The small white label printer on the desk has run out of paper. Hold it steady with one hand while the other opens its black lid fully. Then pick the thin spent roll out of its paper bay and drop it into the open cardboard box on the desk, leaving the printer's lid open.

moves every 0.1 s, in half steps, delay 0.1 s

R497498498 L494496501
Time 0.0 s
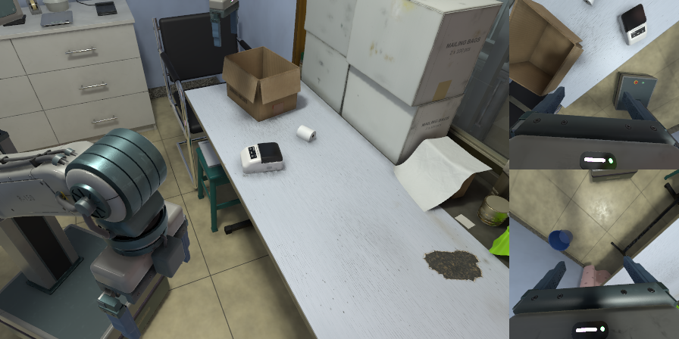C542 R466607307500600500538500593110e387584339 L474603525500600500462500407110e400527573

L496506492500498497500
L500522476499494492500
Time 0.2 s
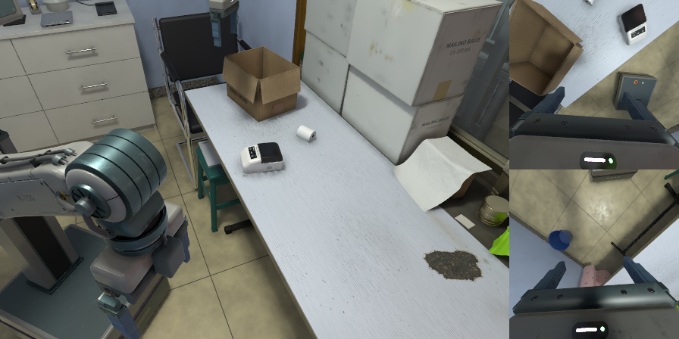C542 R466608307500600500538500593110e387584339 L474603525500600500462500407110e400527573

R497498500 L506546450499488484500
L512568428498482479500
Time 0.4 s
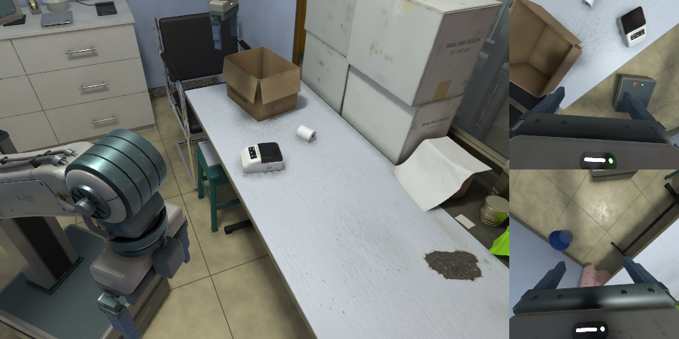C542 R466608307500600500537500593110e387584339 L475606523502600499464500407110e399534573

L519586408497478473500
L522594398497474470500
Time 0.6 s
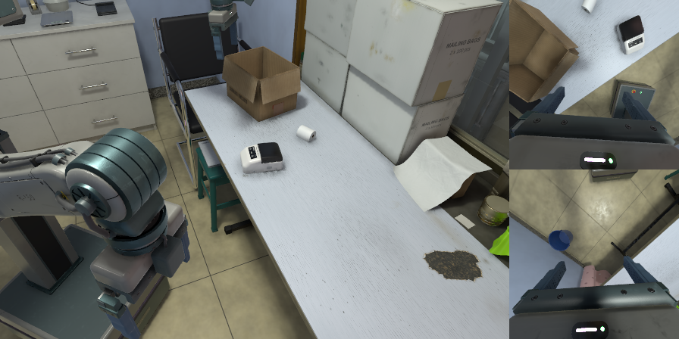C542 R466607307500600500537500593110e387584339 L476612517509600499470502405110e397550570

L524598391498474469500
L522598390498474469500
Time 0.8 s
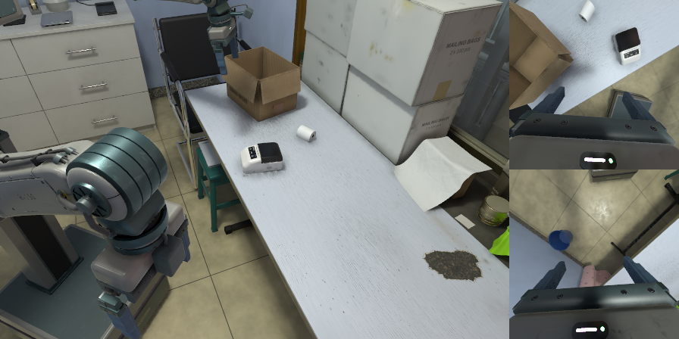C542 R466608308500600500537500593110e387584339 L478621508518598499477503403110e394570561

L522600390498474469500
L523600393498472469500
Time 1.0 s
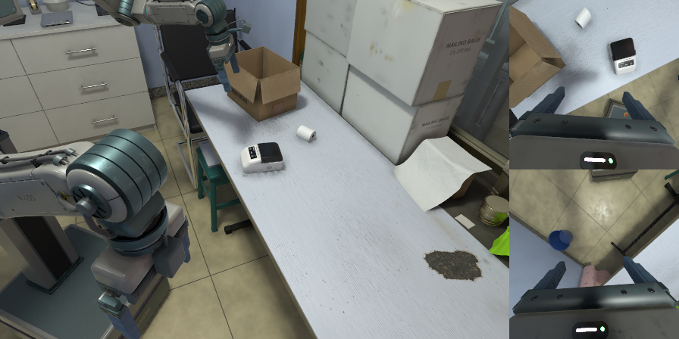C542 R466608307500600500538500593110e387584339 L481630498526596500485504401110e391586549

L523600396499472467500
L523600396497474466500
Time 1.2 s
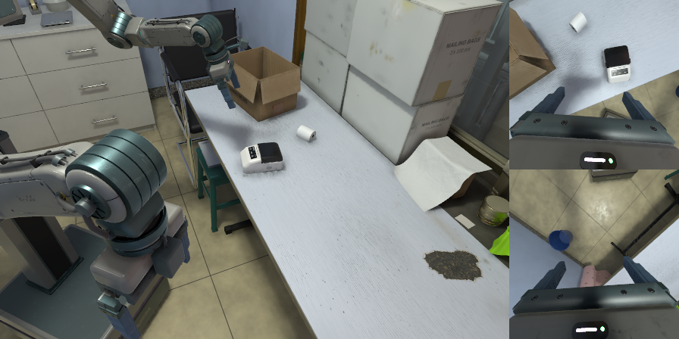C542 R466608307500600500538500593110e387584339 L483639489535594501494504400110e386600535

L521596399498476469500
L519592405497476470500
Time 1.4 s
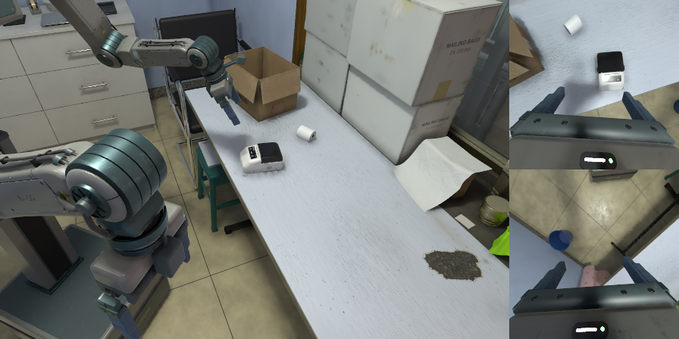C542 R466608307500600500537500593110e387584339 L485648480544590504503503400110e381610521

L515578417499480474500
L511562437500484480500
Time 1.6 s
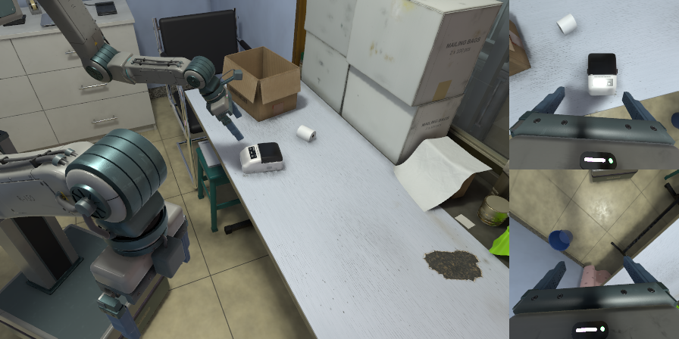C542 R466608307500600500537500593110e387584339 L487656472551586506510501401110e377615507

R497496500 L506538460500490486500
L501518481
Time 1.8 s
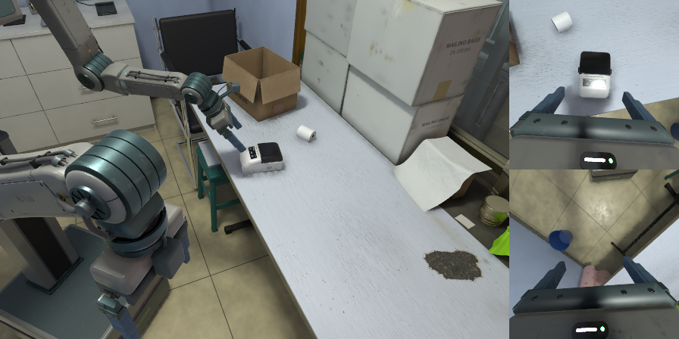C542 R466608307500600500537500593110e387584339 L488661466555583509515501401110e374618497

hold
hold
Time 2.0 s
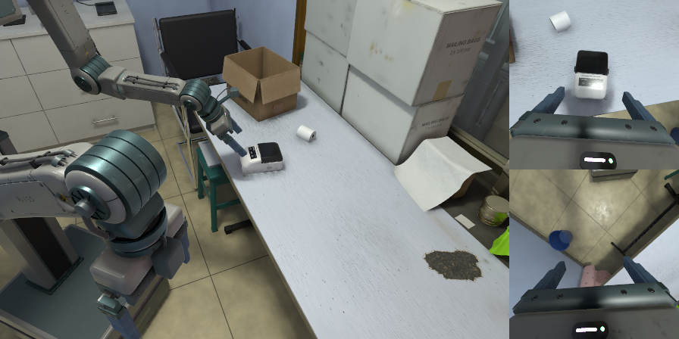C542 R466608307500600500537500593110e387584339 L488662464557582509516500401110e372619494

L499498502
hold
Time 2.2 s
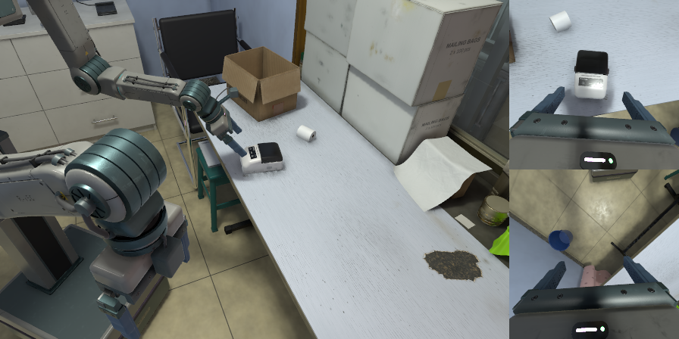C542 R466607307500600500537500593110e387584339 L488662465557582509516500401110e372619493

hold
hold
L499496502
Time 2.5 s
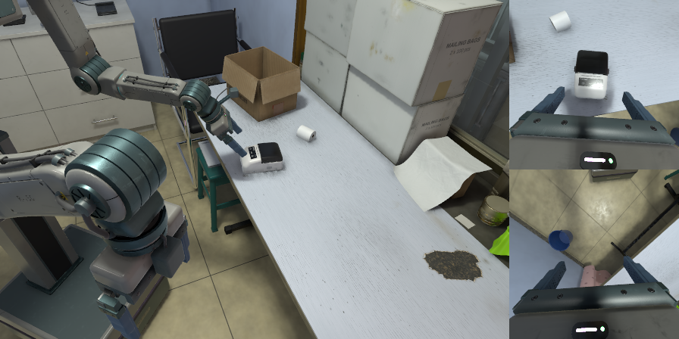C542 R466607307500600500537500593110e387584339 L488662465557582509516500401110e372619494

L498496503
hold
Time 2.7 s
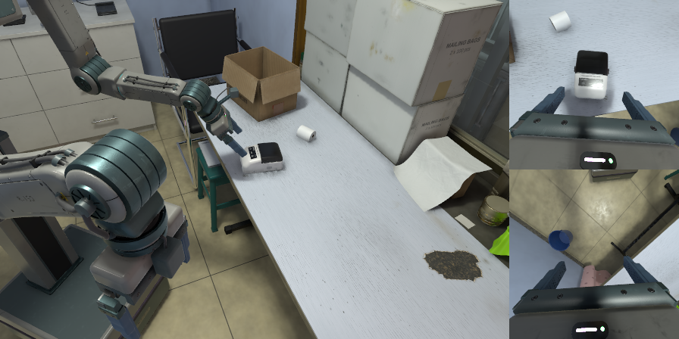C542 R466607307500600500537500593110e387584339 L488662465557582509516500401110e372619494

hold
hold
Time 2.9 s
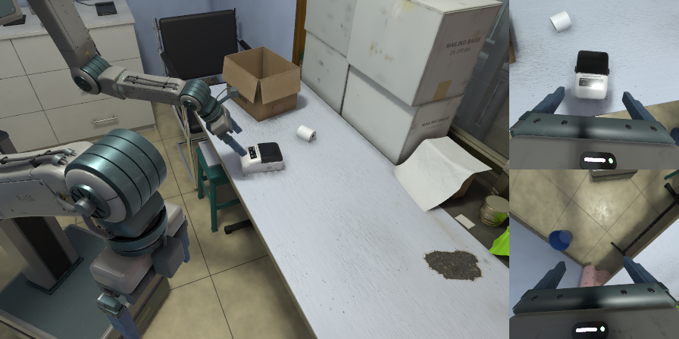C542 R466607307500600500537500593110e387584339 L488662465557582509516500401110e372619494

L500500500
L505514506
L515534510500498500500
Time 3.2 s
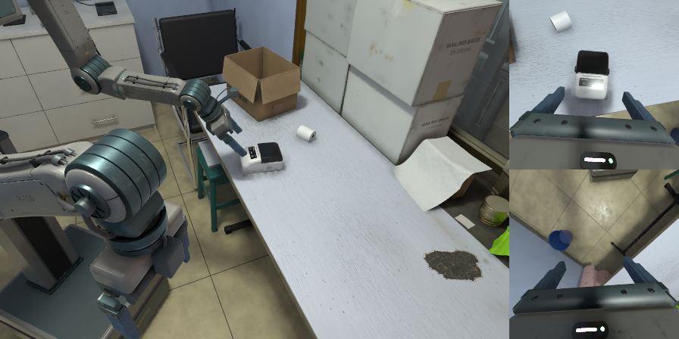C542 R466607307500600500537500593110e387584339 L488663465557582509516500401110e372619494

L529558518
L540574519
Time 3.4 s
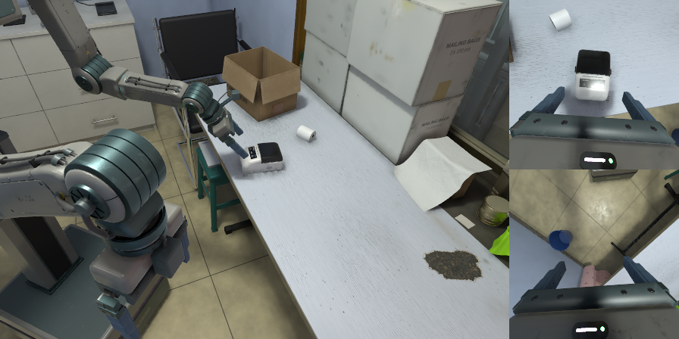C542 R466607307500600500537500593110e387584339 L490666466557582510516500401110e373619494

L547580517
L548574512
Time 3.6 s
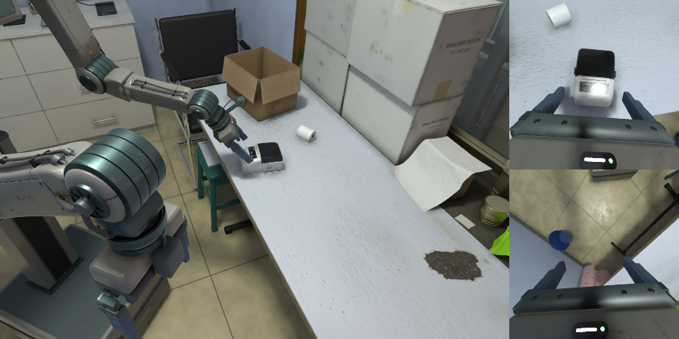C542 R466607307500600500537500593110e387584339 L494673468557582510517500401110e377618494

L539560508
L530542507498498499460
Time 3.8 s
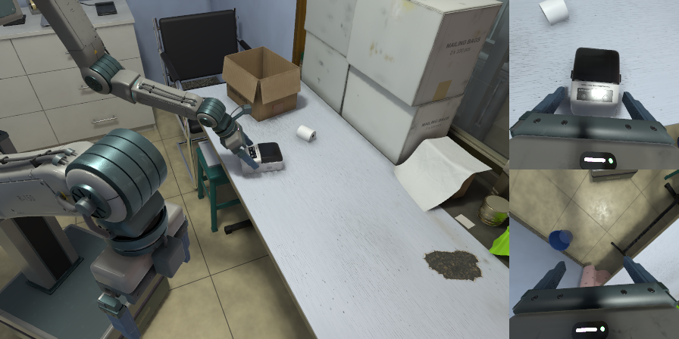C542 R466607307500600500537500593110e387584339 L498680469557582510517500401110e381617492

L515522503498498499460
L504506501500500500460
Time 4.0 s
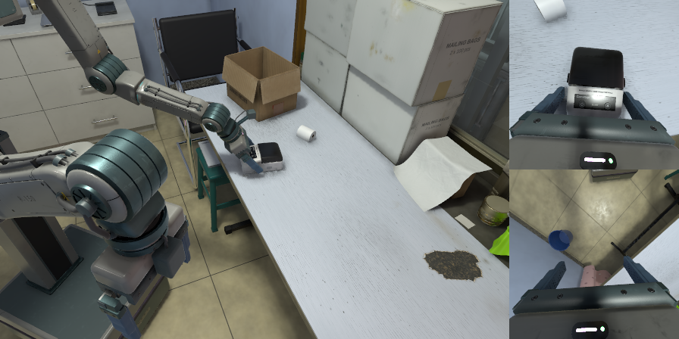C542 R466608307500600500537500593110e387584339 L501684469557582510517500402110e385617491

hold
hold
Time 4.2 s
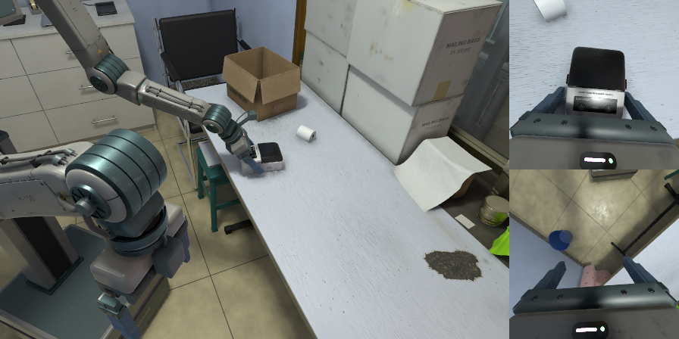C542 R466607307500600500537500593110e387584339 L501684469557582510517500401110e386617490

hold
hold
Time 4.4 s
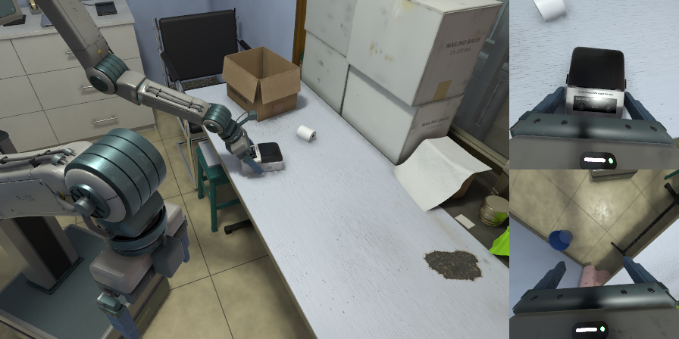C542 R466607307500600500537500593110e387584339 L501684469557582510517500401104e386617490

L497498500500500500460
L497498500500500500490
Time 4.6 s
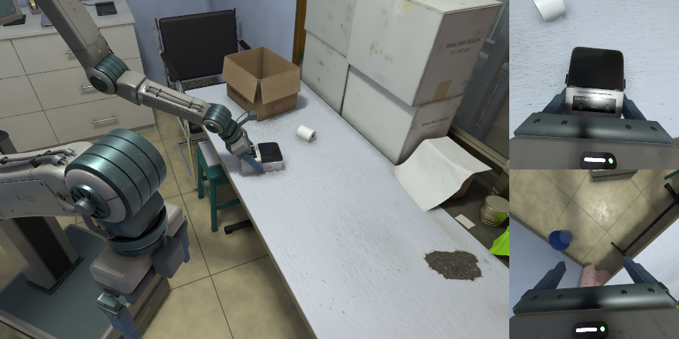C542 R466607307500600500537500593110e387584339 L501684469556582510517500401088e386617490

L497498500500500500490
L497498500500500500490
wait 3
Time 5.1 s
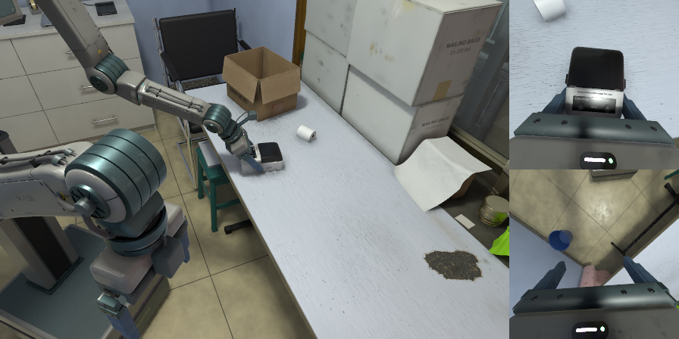C542 R466607307500600500537500593110e387584339 L501684469556582510517500401088e386617490

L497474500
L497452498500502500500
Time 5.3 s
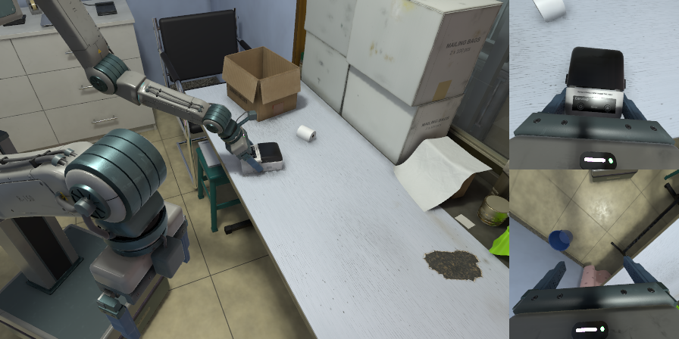C542 R466607307500600500537500593110e387584339 L501684469556582510517500401088e386617490

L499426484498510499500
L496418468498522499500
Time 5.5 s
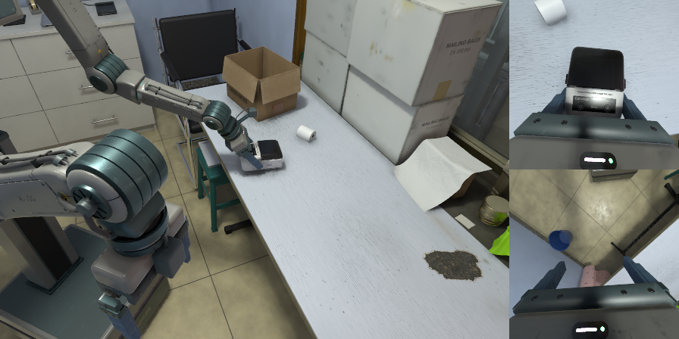C542 R466608307500600500537500593110e387584339 L501680469556582509516500401088e385617491

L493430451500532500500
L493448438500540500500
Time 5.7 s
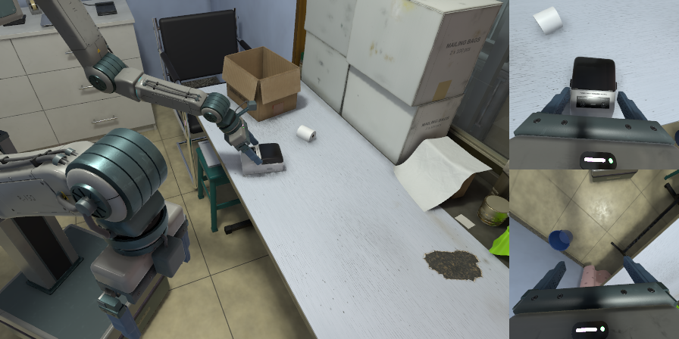C542 R466607307500600500537500593110e387584339 L501673466557582505509500400090e384617492

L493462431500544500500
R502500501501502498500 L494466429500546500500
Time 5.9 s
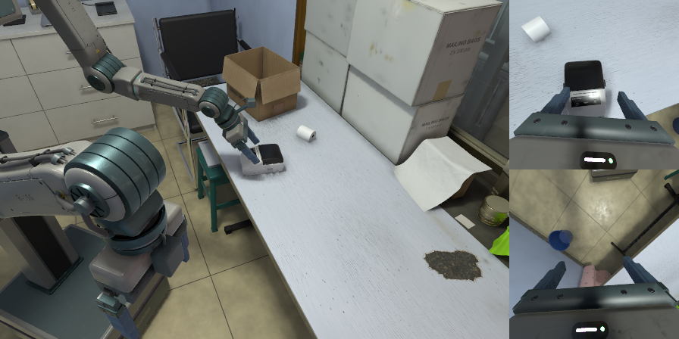C542 R466607307500600500537500593110e387584339 L500669461557582498497500400090e383617492

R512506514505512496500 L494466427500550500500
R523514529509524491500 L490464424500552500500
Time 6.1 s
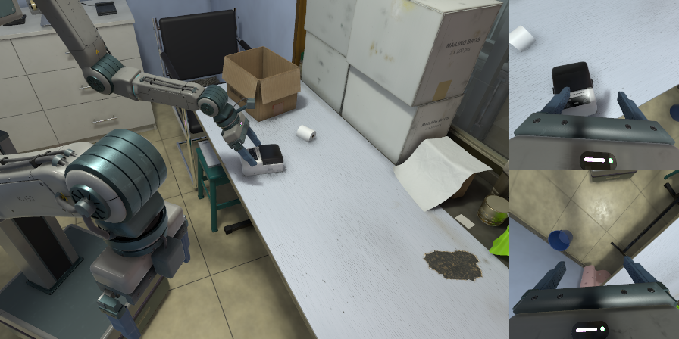C542 R466608307500600500538500592110e387584339 L499666454556582491483500401090e383617491

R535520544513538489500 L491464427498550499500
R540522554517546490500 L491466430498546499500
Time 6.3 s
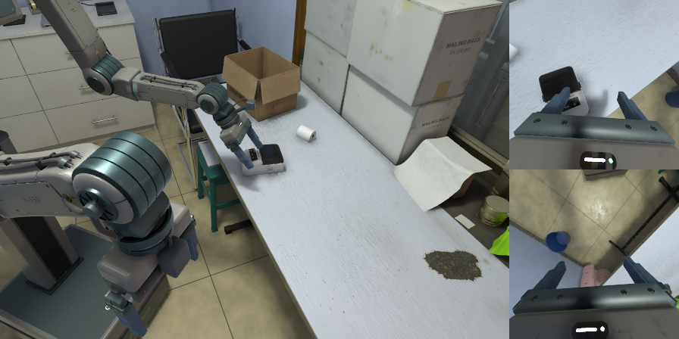C542 R469609310503600503545496589110e387584340 L499663448554582482468500405090e384617490

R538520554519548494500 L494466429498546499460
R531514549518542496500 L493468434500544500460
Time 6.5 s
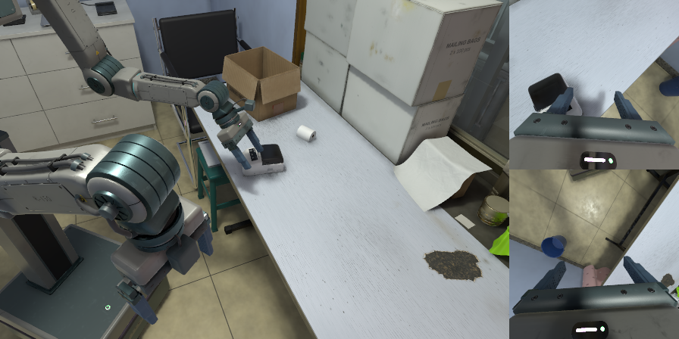C542 R473611315506600507557490581110e388584341 L498661442551582474455500410078e384617488

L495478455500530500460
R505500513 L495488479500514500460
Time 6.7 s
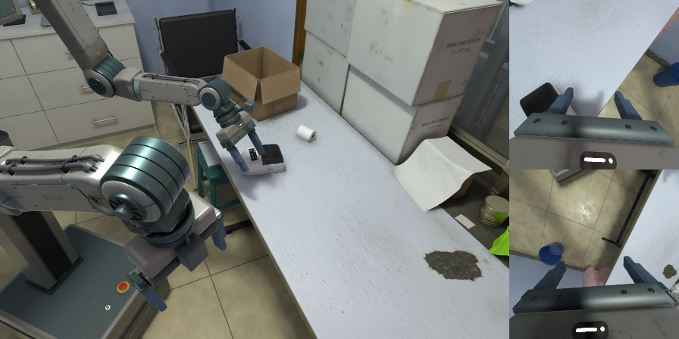C542 R476613319508599512567486573110e389584343 L498658436548582468444500417078e386617486

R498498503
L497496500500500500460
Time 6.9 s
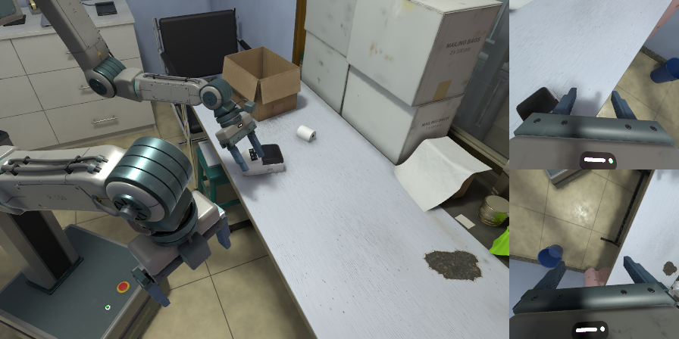C542 R476613320509599512569485571110e389584343 L498658435546582466441500419055e387617485

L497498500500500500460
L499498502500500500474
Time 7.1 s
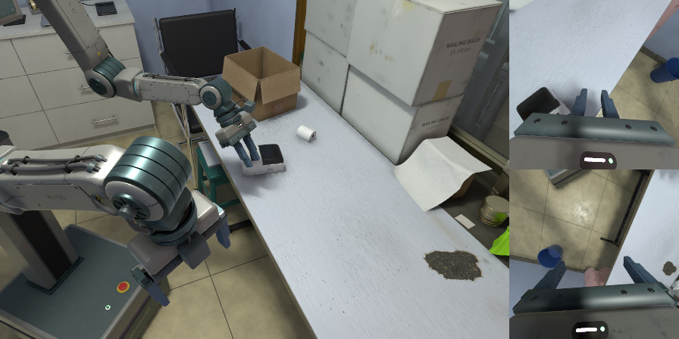C542 R476613320509599513569485571110e389584344 L497658435546582466441500419016e387617485

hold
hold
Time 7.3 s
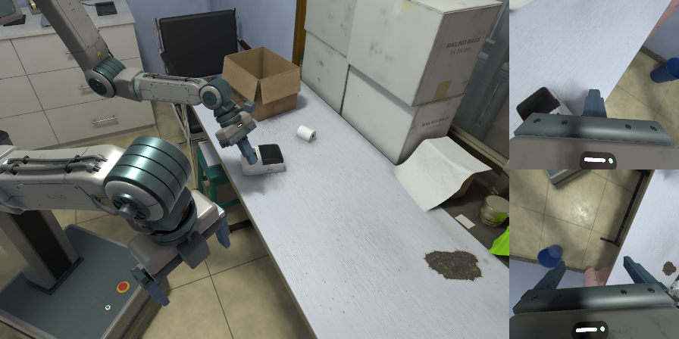C542 R476613320509599513568485571110e389584344 L497658435546582466441500419000e387617485

L494502515500488500540
L489508532500474500540
